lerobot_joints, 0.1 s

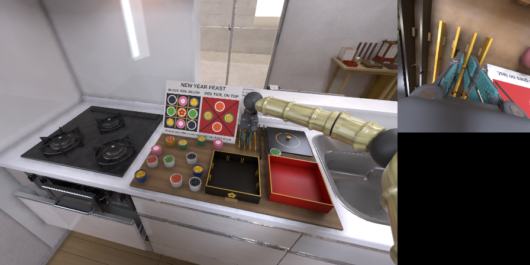R joints 90 32 82 78 92 82 -128, 885 -144 39, 0 0 -100, 10 100 0, 14. Torso joints 642. Base. Camera 136 10 653, 78 10 -61, 13 -99 0
{"j1.pos": 90.2, "j2.pos": 31.7, "j3.pos": 81.6, "j4.pos": 78.3, "j5.pos": 92.1, "j6.pos": 81.9, "j7.pos": -127.9, "grip.pos": 13, "t1.pos": 641.8, "forward.pos": 0.0, "left.pos": 0.0, "turn_left.pos": 0.0}

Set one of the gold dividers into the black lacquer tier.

{"j1.pos": 90.2, "j2.pos": 31.7, "j3.pos": 81.6, "j4.pos": 78.4, "j5.pos": 92.1, "j6.pos": 81.9, "j7.pos": -127.8, "grip.pos": 0, "t1.pos": 641.8, "forward.pos": 0.1, "left.pos": 0.0, "turn_left.pos": 0.0}
